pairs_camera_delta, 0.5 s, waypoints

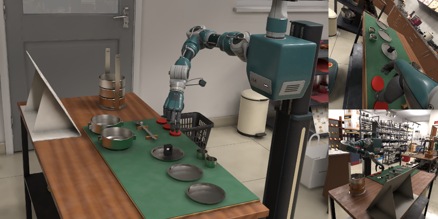R 50 67 1827, -6 94 34, -17 33 -93, 60, tips 15 9 124, 24 84 125, 6 84 125, -10 40 66, -21 39 59. Base. Camera 737, 5 -94 -34

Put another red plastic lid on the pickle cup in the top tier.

position x=-2 y=+26 z=+8 thumb thumb_x=+0 thumb_y=+0 thumb_z=+0 index index_x=+0 index_y=+0 index_z=+0 middle middle_x=+0 middle_y=+0 middle_z=+0 ring ring_x=+0 ring_y=+0 ring_z=+0 little little_x=+0 little_y=+0 little_z=-1 | base forward=+0 left=+0 turn_left=+0.0
